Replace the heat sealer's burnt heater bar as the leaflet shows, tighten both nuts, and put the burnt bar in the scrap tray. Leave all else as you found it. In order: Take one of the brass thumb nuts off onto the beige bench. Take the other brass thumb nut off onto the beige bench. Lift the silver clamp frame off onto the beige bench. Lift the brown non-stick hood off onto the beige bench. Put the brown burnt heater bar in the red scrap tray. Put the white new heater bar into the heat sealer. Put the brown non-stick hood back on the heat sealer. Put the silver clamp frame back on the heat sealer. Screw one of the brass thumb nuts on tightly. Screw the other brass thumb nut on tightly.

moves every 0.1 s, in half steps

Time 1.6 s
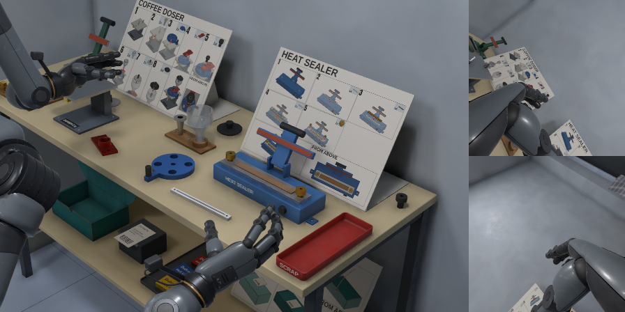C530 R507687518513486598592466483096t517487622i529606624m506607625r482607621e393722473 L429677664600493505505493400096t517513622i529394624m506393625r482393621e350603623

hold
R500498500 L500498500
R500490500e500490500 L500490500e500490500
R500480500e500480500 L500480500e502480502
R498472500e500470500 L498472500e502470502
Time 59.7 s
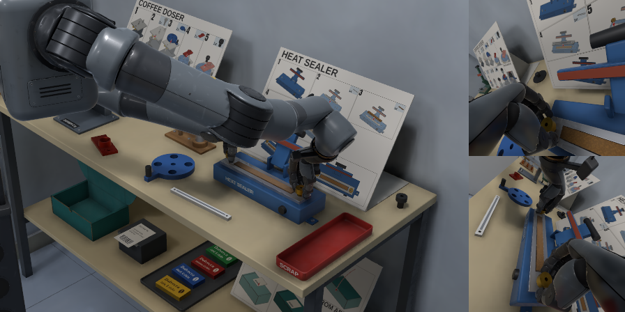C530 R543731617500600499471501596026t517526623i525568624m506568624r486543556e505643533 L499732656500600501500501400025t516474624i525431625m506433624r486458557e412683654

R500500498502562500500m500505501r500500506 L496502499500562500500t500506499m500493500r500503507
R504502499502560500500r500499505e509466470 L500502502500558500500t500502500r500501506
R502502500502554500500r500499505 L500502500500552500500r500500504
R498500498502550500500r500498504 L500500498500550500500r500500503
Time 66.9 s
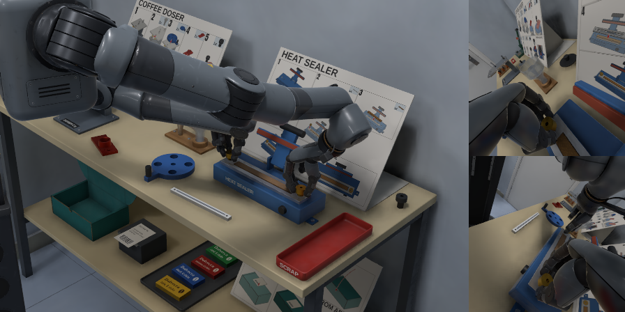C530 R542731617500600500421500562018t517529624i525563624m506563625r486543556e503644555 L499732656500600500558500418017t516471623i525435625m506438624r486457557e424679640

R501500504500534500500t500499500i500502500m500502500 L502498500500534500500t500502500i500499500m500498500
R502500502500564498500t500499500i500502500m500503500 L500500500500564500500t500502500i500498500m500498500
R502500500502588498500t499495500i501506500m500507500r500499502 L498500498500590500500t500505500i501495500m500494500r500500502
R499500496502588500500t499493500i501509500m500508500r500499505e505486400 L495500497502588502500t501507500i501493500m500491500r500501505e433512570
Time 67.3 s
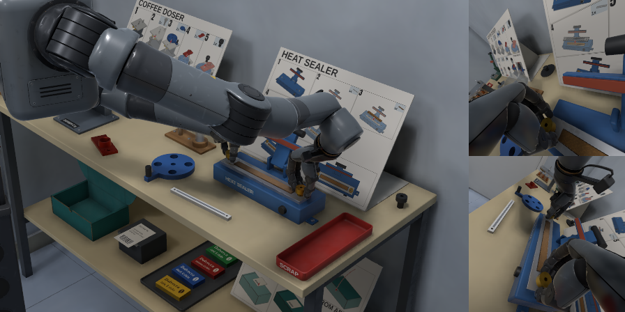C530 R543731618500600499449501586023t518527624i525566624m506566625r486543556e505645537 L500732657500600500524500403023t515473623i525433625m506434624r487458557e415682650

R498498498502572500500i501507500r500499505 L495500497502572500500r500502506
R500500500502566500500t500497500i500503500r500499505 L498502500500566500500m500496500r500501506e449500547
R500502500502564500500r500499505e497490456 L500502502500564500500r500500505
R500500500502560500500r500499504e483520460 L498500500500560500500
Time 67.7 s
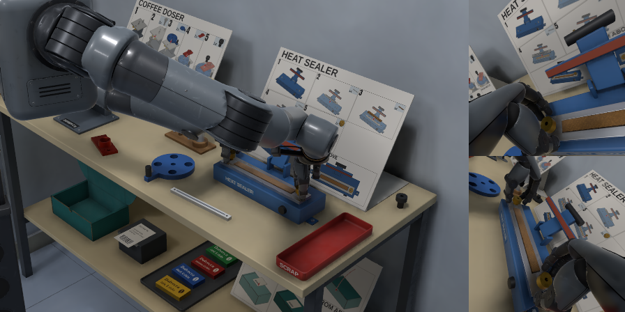C530 R543731617500600499508501600037t517520624i526573624m506574625r487541563e505641525 L499732657500600501463501407036t516479623i526427625m506426624r487460565e404682662

R498500500502560500500r500499503 L498500498500560500500
R498500500502562498500 L498500500500562500500
R498502502500574498500 L498500502500572500500
R502502500500590498500 L500500502498588500500e465454581
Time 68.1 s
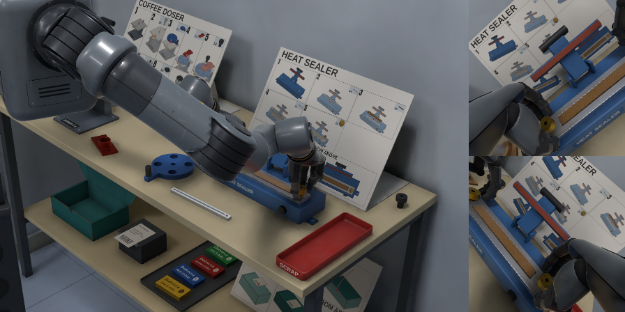C530 R542731617499600500546501589037t517520624i526573624m506574625r487540566e497653519 L499732656500600501429501430036t516480623i526427625m506426624r487459566e396678674

R504502499499602496500 L500500502498600500500
R504500499499608496500 L500500502500606500500
R502502498500608498500 L500500502500606500500e519406590
R502502498498602498500 L502500502498600500500
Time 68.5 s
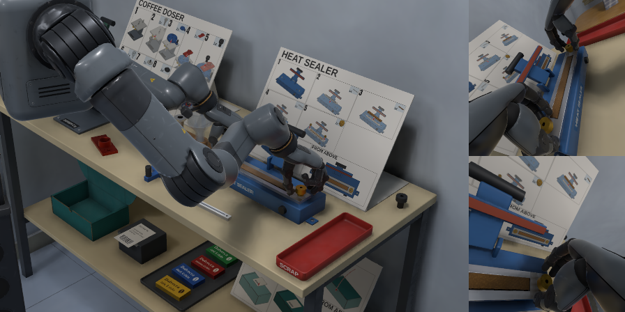C530 R543731617499600501598501522037t517520624i526573624m506574625r487540566e485669528 L499732656500600502400500509036t516480623i526427625m506426624r487459566e395662694

R502502498498592498500e475526583 L503498506496590501500
R500502498498580498500 L503498506498576500500
R499502496496568499500 L503498506498564500500
R498502498496562501500 L503498506500558502500e571430510
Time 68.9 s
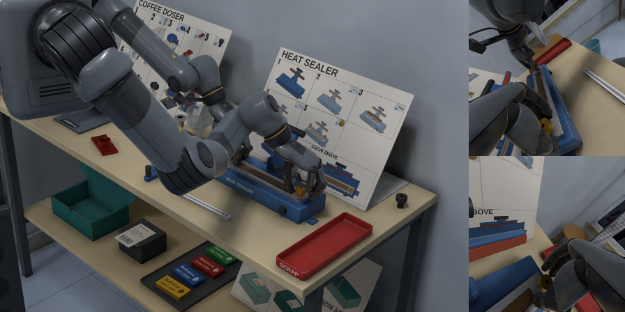C530 R543731616500600501593501462037t517520624i526573624m506574625r487540566e480673544 L499733657500600501423500564036t516480623i526427625m506426624r487459566e410641704

R498500498498562500500e499490567 L505496507502560502500
R498500500498564500500 L504498501500564502500e540504485
R500500500498566500500 L506496499498566502500e526538475
R498500500498576500500 L502498500498576502500
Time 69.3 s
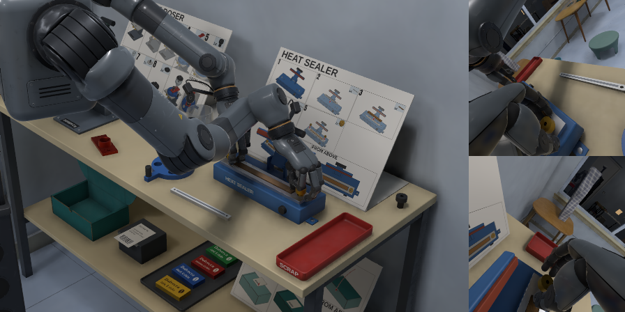C530 R543732616500600501564501423037t517520624i526573624m506574625r487540566e480671559 L500732658501600501461499592036t516480623i526427625m506426624r487459566e418640701

R498500500498592500500e502442607 L502498500500592502500
R496500501498582500500 L504496497500584502500
R498498500498544500500 L506496497500546502500
R498498498500512500500
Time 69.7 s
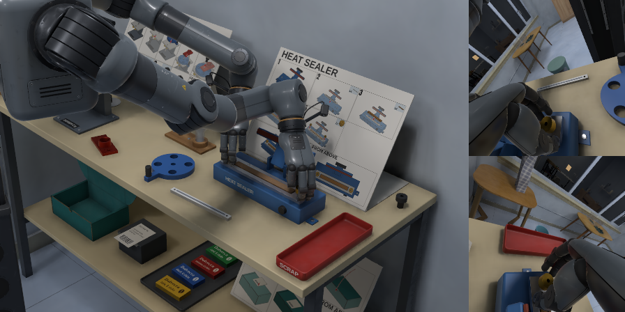C530 R542732617500600500517500401037t517520624i526573624m506574625r487540566e480660577 L500732658501600500512500599036t516480623i526427625m506426624r487459566e429643694

hold
hold
hold
Rt500503500i500499500m500497500 Lt500498500i500504499m500502500
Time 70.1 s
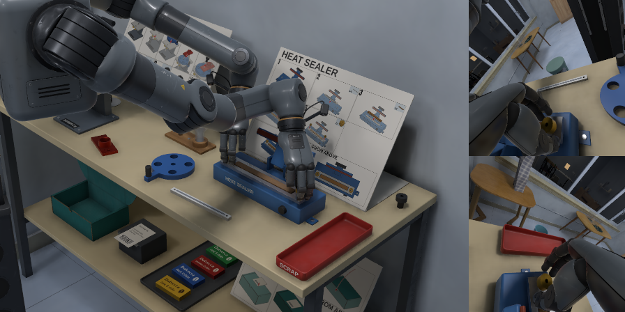C530 R542731616500600500516500401037t517520624i526573624m506574625r487540566e480660577 L500732657501600501514499599036t516480623i526427625m506426624r487459566e429643694

Rt500508500i499493500m500492500 Lt500492500i499509499m500507500
Rt500512500i499489500m500488500 Lt500488500i499511500m500511500
Rt500505500i499490500m500494500 Lt500499500i500499500m500500501
Rt500499500i500496500m500495500 Lt501494498i500502499m500502499r500500499
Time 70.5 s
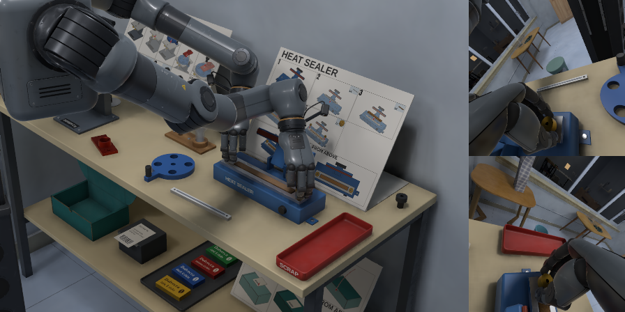C530 R542732617500600500516500401020t517527624i525564625m506564625r487540566e480660577 L500732657500600501514499599021t516472624i525434625m506434625r487459566e429643694

Rt500504499m500498499 Lt502487496i500506498m500504498r500500497
Rt501513497i500497499m500494498r500500498 Lt502479493i499512497m500511496
Rt502521494i499493498m500492496r500500497 Lt501486497i499507499m500506499r500500497
R500500498500496500500t501517495i500494498m500493497 L500498498500496500500t502488497m500502499r500500497
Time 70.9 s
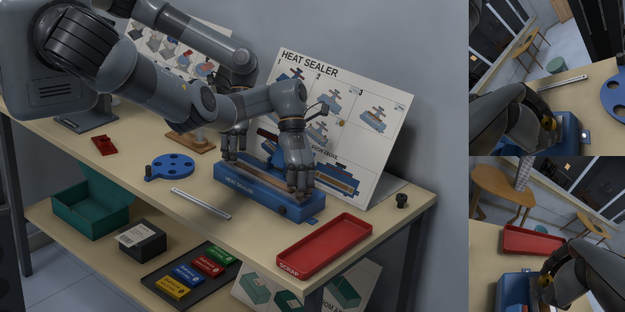C530 R542732617500600500516500401018t517529624i525563624m506563625r487540565e480660577 L500732658500600501514499599017t516469623i525435624m506437623r487459563e429643694

R502500498500462500500t501514496r500500497 L498500498500462500500
R504498497500422500500t501515495r500500497 L498500498500422500500r500500497
R499498496500410500500t501516495m500492497e506552391 L496500499500410500500t502487496i499508498m500503499e432482542
R499500496500416500500t502519494i500494498m500491496r500500497 L496500499500416498500t503485496m500504499r500499497
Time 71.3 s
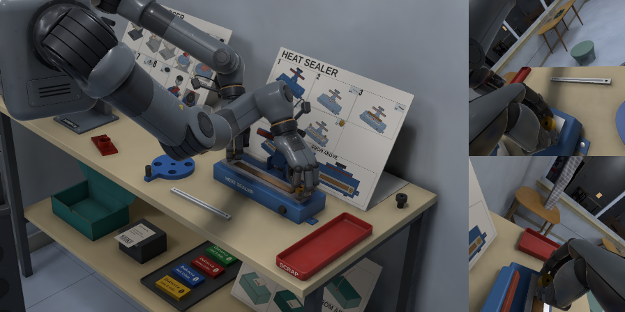C530 R542731617500600500558500419017t517529623i525562624m506563625r487540561e480669562 L500732658500600501468498595017t516469623i525435625m506436623r487459560e420641700

R501500496500420500500t501521494i499492498 L495502497498420498500t504482495i499510497m500506498
R501500496500424500500t501521493m500491496r500501497 L495500495498426498500r500499498e441516512
R501500496500430500500 L497500492498432498500t504482494i499512496m500507497r500499498
R503500495500428500500 L497500492498430498500m500507498r500499499
